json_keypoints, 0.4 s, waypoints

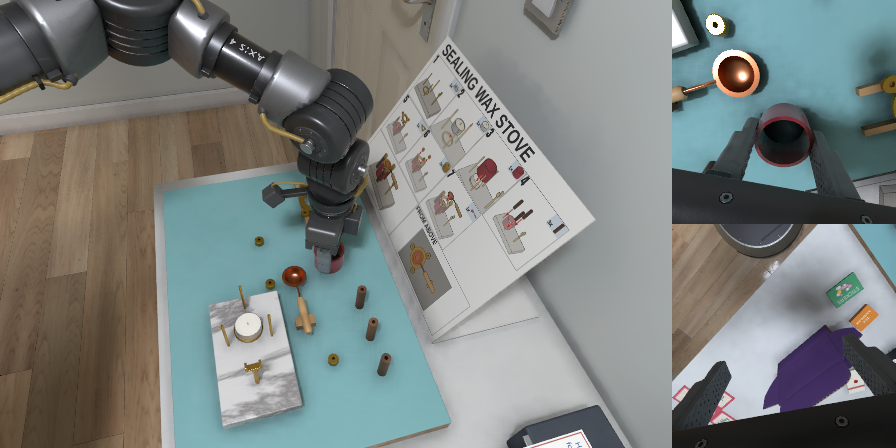R 451 -124 362, 0 0 -100, 36 93 0, 110. L 564 444 53, 0 0 -100, 34 94 0, 50. Base. Camera 512 15 663, 9 62 -78, 100 -9 4
{"right": {"points": [450.6, -124.1, 482.1, 427.4, -185.0, 362.2, 474.6, -63.9, 362.0]}, "left": {"points": [564.4, 443.5, 173.0, 576.0, 476.7, 53.1, 552.5, 411.3, 52.9]}, "base": [0.0, 0.0, 0.000]}

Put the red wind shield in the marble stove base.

{"right": {"points": [451.1, -124.6, 482.4, 427.9, -185.4, 362.5, 474.0, -63.9, 362.3]}, "left": {"points": [564.4, 443.7, 185.7, 575.4, 475.0, 65.8, 553.1, 412.9, 65.6]}}
